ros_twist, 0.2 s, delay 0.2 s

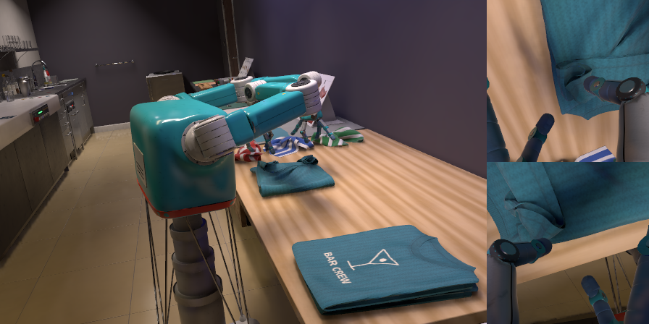R 331 109 938, 0 13 -99, -99 -12 -2, 46, tips 0 -30 123, 95 0 110, 0 30 123, -97 0 108. L 530 67 942, -1 3 -100, -92 -38 0, 46, tips 0 30 123, 96 0 108, 0 -30 123, -92 0 112. Base. Camera -269 -1343 1357, 33 90 -29, 92 -37 -11

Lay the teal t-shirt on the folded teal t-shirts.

right_twist: {linear: {x: -0.023, y: -0.078, z: 0.006}, angular: {x: -0.10, y: 0.01, z: 0.42}}
right_gripper: {position: 0.046}
right_thumb: {thumb_x: 0.000, thumb_y: 0.000, thumb_z: 0.000}
right_index: {index_x: 0.000, index_y: 0.000, index_z: 0.000}
right_middle: {middle_x: 0.000, middle_y: 0.000, middle_z: 0.000}
right_ring: {ring_x: 0.000, ring_y: 0.000, ring_z: 0.000}
left_twist: {linear: {x: -0.013, y: -0.067, z: 0.001}, angular: {x: -0.04, y: 0.00, z: 0.73}}
left_gripper: {position: 0.046}
left_thumb: {thumb_x: 0.000, thumb_y: 0.000, thumb_z: 0.000}
left_index: {index_x: 0.000, index_y: 0.000, index_z: 0.000}
left_middle: {middle_x: 0.000, middle_y: 0.000, middle_z: 0.000}
left_ring: {ring_x: 0.000, ring_y: 0.000, ring_z: 0.000}
cmd_vel: {linear: {x: 0.000, y: 0.000}, angular: {z: 0.00}}
